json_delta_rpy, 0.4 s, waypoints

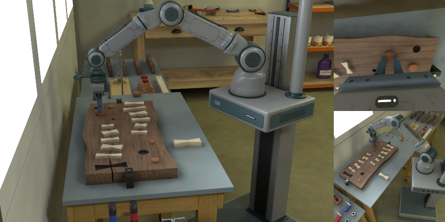R 610 -325 70, -1 0 -100, -44 -90 1, 20. Base. Camera 1357 1238 723, -54 -76 -36, -82 58 0

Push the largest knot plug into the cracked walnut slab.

{"arm": {"position": {"x": -0.4, "y": 0.4, "z": -21.8}, "rotation": {"roll": -0.2, "pitch": -0.2, "yaw": 0.4}}, "base": {"forward": 0.2, "left": 0.0, "turn_left": 0.0}}
